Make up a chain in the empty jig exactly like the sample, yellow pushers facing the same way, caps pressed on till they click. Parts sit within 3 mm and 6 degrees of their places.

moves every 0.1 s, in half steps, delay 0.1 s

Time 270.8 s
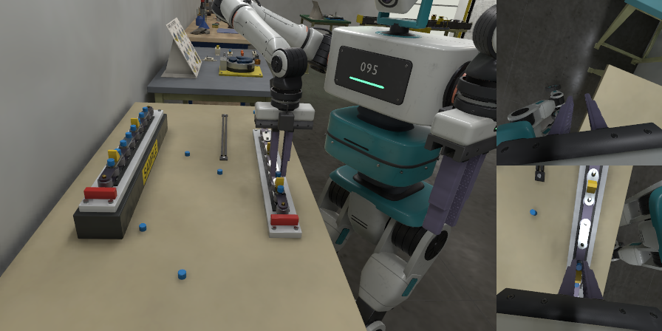C528 R527603434500600500600500505014e493512497 L577574349500600500416500446029e648528338

R500510500
R500510500
R500510500
R500510500
R500514500
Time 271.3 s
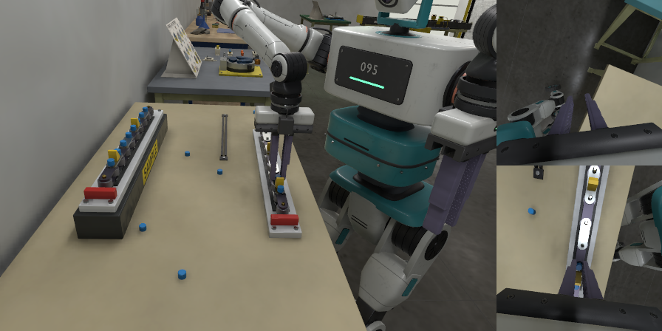C528 R527605434500600500600500505014e492512496 L577574349500600500416500446029e648528338

R500516500
R500518500
R500520500
R499516502
R499510502
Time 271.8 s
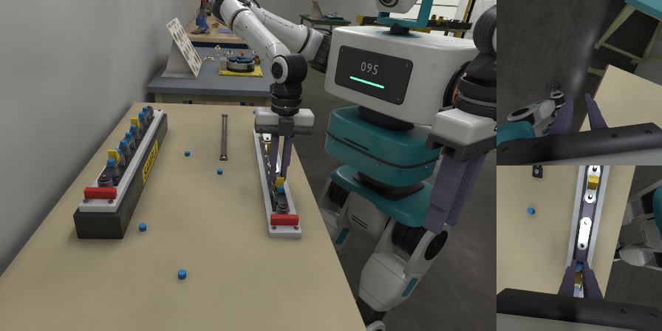C528 R527606434500600499600500506014e492513496 L577574349500600500416500446029e648528338

R499504502
R499500502
R499496502
hold
hold
R500500500
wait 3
R500500500500500500510
R500500500500500500508
hold
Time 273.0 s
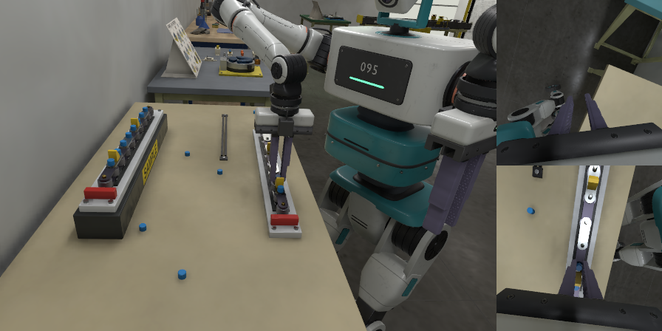C528 R527606434500600500600500506014e492513496 L577574349500600500416500446029e648528338

hold
hold
hold
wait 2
R498470504
R493444510500500500509
